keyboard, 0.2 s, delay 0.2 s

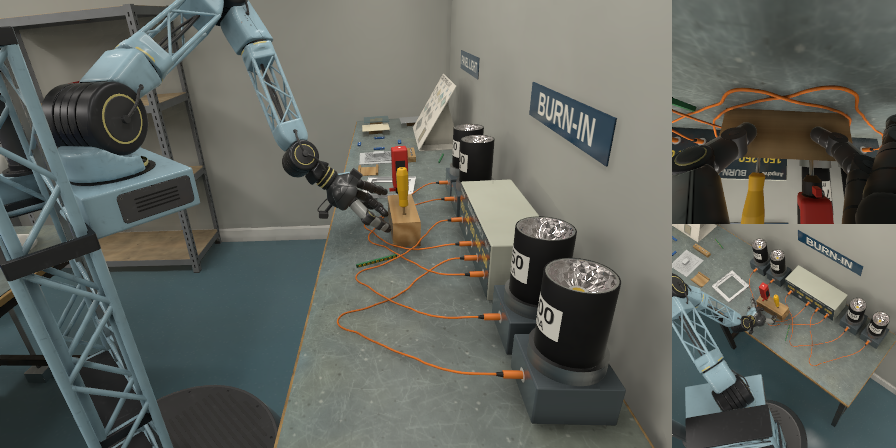R 86 502 1077, 75 66 -3, 4 0 100, 70, tips 0 -48 175, 30 124 157, 0 46 177, -30 124 158. Base. Camera 547, -4 43 90, 100 8 0

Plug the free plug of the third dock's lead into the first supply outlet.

> d9 w4
